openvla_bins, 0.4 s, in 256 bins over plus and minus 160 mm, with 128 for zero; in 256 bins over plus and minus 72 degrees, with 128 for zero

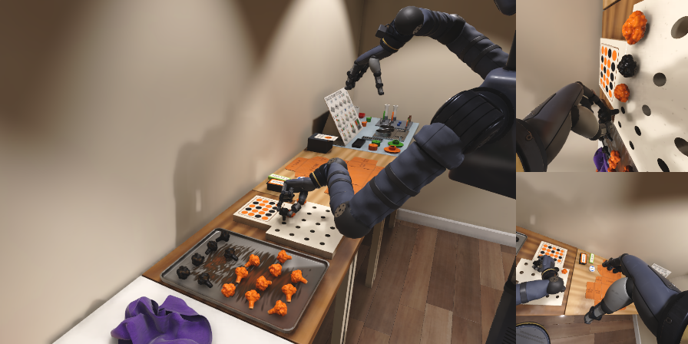R 329 -259 1106, -1 92 39, -66 -30 69, 96, tips 15 -12 123, 21 106 124, 4 106 125, -13 107 122, -28 104 102. L 91 130 1209, -51 83 -22, 72 27 -64, 19, tips 15 -23 124, 15 -70 125, 6 -45 63, -10 -42 56, -22 -42 51. Base. Camera 673, 1 -92 -40

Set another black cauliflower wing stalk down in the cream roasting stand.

128 128 128 128 128 128 255 128 128 128 128 128 128 128 128 128 128 128 128 128 128 128 128 131 130 128 128 128 11 128 128 128 128 128 128 128 128 128 128 128 128 128 128 128 128 128 128
